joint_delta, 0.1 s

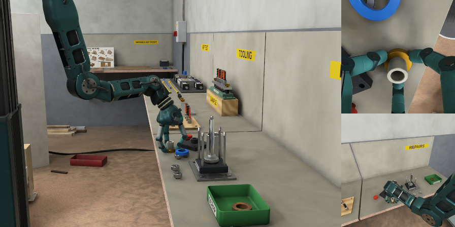R joints -25 7 86 -32 -68 -124, 451 114 17, 0 0 -100, -90 43 0, 36, tips 0 -27 152, 23 13 152, -22 13 152. Torso joints 821. Base. Camera 192 -1298 433, 18 96 -20, 98 -18 -1

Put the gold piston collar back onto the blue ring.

R504498535508474478486t500511496i486491494m514492494 B500500500
